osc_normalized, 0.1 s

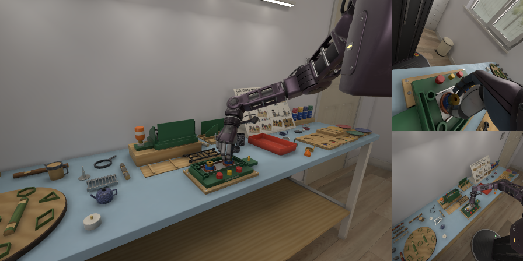R 396 -289 55, 0 0 -100, -5 100 0, 27, tips 12 20 105, 20 59 106, 5 59 106, -8 34 56, -18 33 50. Base. Camera 144 316 355, 52 -80 -29, -84 -55 -1

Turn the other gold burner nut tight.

[0.000, 0.000, 0.000, 0.000, 0.000, 0.000, 0.73, 0.006, 0.077, -0.018, -0.006, -0.041, -0.005, 0.000, -0.040, -0.011, 0.001, -0.004, -0.010, 0.000, 0.000, 0.000, 0.000, 0.000, 0.000]
